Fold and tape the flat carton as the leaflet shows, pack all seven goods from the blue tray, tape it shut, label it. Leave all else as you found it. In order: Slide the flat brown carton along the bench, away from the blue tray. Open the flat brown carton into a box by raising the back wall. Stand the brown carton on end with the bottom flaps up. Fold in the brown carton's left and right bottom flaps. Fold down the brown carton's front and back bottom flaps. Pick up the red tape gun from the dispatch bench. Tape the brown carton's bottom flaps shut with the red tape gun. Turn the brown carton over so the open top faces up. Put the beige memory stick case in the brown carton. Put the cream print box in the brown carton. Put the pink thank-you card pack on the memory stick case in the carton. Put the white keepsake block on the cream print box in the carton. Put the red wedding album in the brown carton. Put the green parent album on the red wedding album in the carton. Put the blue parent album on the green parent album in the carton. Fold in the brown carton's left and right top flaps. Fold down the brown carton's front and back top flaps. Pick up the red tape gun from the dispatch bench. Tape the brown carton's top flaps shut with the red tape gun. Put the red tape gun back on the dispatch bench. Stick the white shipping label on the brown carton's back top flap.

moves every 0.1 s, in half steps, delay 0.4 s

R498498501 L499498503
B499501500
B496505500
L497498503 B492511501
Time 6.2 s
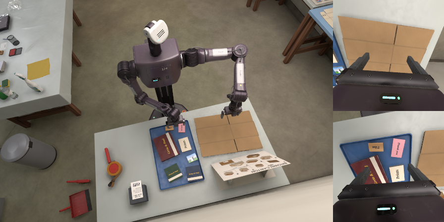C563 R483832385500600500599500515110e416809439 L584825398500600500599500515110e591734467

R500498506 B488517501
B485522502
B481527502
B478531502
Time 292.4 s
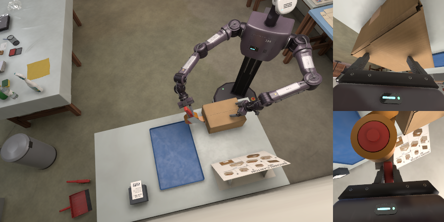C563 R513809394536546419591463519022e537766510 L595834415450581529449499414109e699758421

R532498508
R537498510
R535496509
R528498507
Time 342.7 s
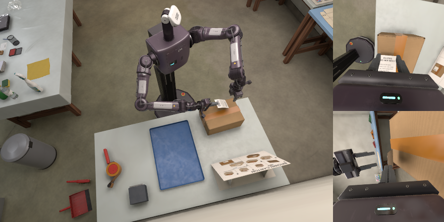C563 R564817420591534524467594492000e425783410 L591812428500600500525500403044e586724501

R491520499499500509500 L475532496
R491518499499500509500 L478534497
R491520499497500510500 L478536499
R494518500497500510500 L480536498
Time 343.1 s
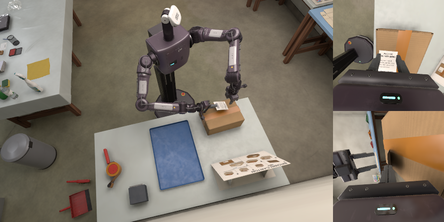C563 R562825420590537523464593490000e425786411 L586820426500600500525500403044e587728499

R496508501 L485536499
L492536501
L496530501e493514486
L499522503
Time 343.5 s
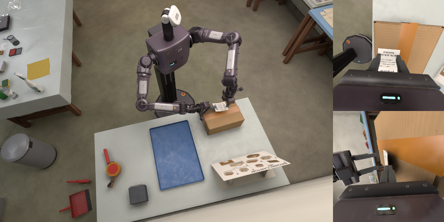C563 R561830420587544523458590489000e426785410 L581828425500600500525500403044e586732496

L499510503
hold
hold
R498500501500500500513
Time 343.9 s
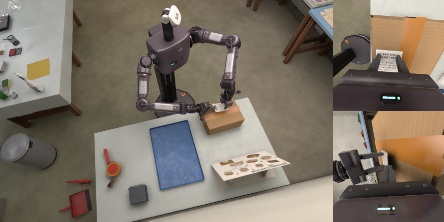C563 R561831420586545523456589489000e426785410 L579835425500600500525500403044e586736494

hold
hold
L499506503
hold
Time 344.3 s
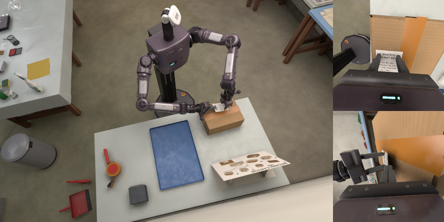C563 R561831420586545523456589489000e426785410 L579836425500600500525500403044e586736494

hold
hold
hold
R487496498
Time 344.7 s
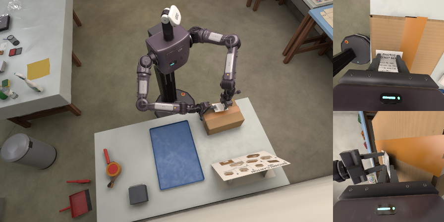C563 R561831420586545523456589489013e426785410 L579836425500600500525500403044e586736494

R464492493
R449486488500500500503
R445478487 L499504503
R446460489500500500513 L496502501
R446434489e449456498 L492496501
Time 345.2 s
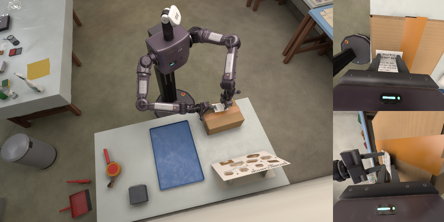C563 R560830420586545522456589489013e425785410 L579836425500600500525500403044e586736494

R445412487500500500521 L487490500
R443402488 L487484500
R452412491500498500505 L478486499
R467438496 L462492494
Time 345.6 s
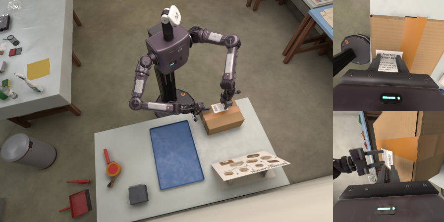C563 R548825417586545522456589489018e413780411 L579836425500600500525500403044e586736494

R482466498 L463504491
L477518495
R501498502 L489520499
L496510501
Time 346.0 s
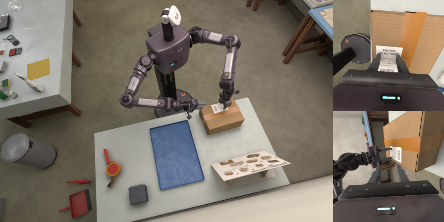C563 R536806413586545522456589489044e401770412 L576833424500600500525500403044e585736493

L494498500
L483484499
L468480494
L457490491
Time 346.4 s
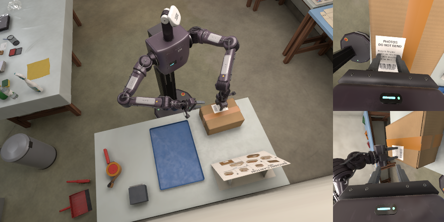C563 R534801413586545523456589489044e399768413 L570836423500600500525500403044e583737491

L459506493
L476518498
L492518501
hold
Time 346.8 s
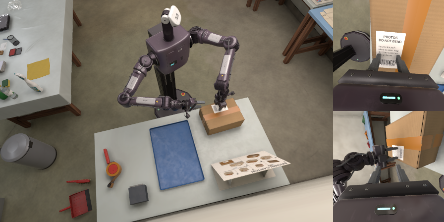C563 R534802413586545523456589489044e399768413 L567833421500600500525500403044e582736490

L501494502
L499472503e493482498
R501498502 L499442503e493464504
L502416506
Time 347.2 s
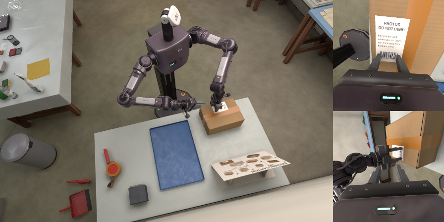C563 R534801413586545523456589489044e399768413 L560836420500600500525500403044e580738487

L506404506
L510402505e482440515
L510402505e473434513
L510402505e469434515
